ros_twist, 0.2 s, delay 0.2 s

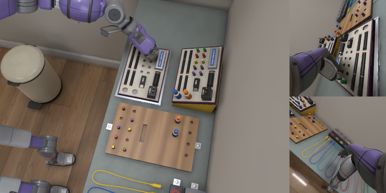R 362 -192 129, -10 0 -99, 99 0 -10, 96, tips 15 -12 123, 21 106 124, 4 106 125, -13 107 122. L 547 419 26, 37 19 -91, -63 77 -10, 6, tips 15 -32 125, 15 -62 126, 7 -44 68, -10 -41 61. Base. Camera 572 -119 914, -4 37 -93, 100 7 -2

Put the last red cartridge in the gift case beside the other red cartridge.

right_twist: {linear: {x: 0.000, y: 0.000, z: 0.000}, angular: {x: 0.00, y: 0.00, z: 0.00}}
right_gripper: {position: 0.096}
right_thumb: {thumb_x: 0.000, thumb_y: 0.000, thumb_z: 0.000}
right_index: {index_x: 0.000, index_y: 0.000, index_z: 0.000}
right_middle: {middle_x: 0.000, middle_y: 0.000, middle_z: 0.000}
right_ring: {ring_x: 0.000, ring_y: 0.000, ring_z: 0.000}
left_twist: {linear: {x: -0.068, y: -0.206, z: 0.024}, angular: {x: 0.07, y: 0.03, z: -0.04}}
left_gripper: {position: 0.008}
left_thumb: {thumb_x: 0.000, thumb_y: -0.005, thumb_z: 0.000}
left_index: {index_x: 0.000, index_y: 0.000, index_z: 0.000}
left_middle: {middle_x: -0.005, middle_y: 0.000, middle_z: 0.007}
left_ring: {ring_x: 0.000, ring_y: 0.000, ring_z: 0.005}
cmd_vel: {linear: {x: 0.000, y: 0.000}, angular: {z: 0.00}}
